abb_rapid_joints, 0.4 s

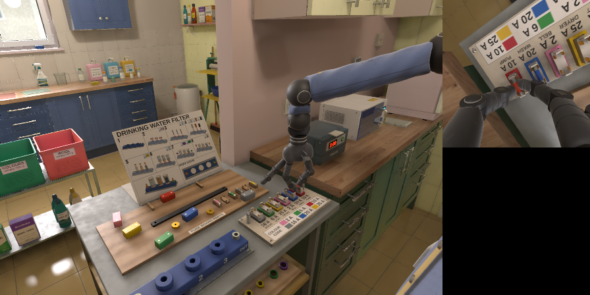R joints 113 58 -122 116 -78 3 85, 656 -426 40, 0 -8 -100, 50 86 -7, 59, tips 0 -11 176, 15 12 177, -15 129 153. Torso joints 676. Base. Camera 107 310 596, 75 -52 -41, -59 -81 -4
MoveAbsJ [113.1,58.4,-122.2,115.8,-77.7,2.7,84.7], vmax, fine, tool0;
g_MoveTo 58.9;
Set_thumb [0.0,-11.1,176.0];
Set_index [15.2,12.1,176.8];
Set_middle [-15.2,128.6,153.2];
Set_torso [676.4];
Set_base [0.0,0.0,0.0];

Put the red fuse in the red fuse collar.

MoveAbsJ [112.9,58.5,-122.2,115.9,-77.6,2.4,84.7], vmax, fine, tool0;
g_MoveTo 44.1;
Set_thumb [0.0,-5.4,173.5];
Set_index [15.2,4.6,173.8];
Set_middle [-15.2,128.4,153.4];
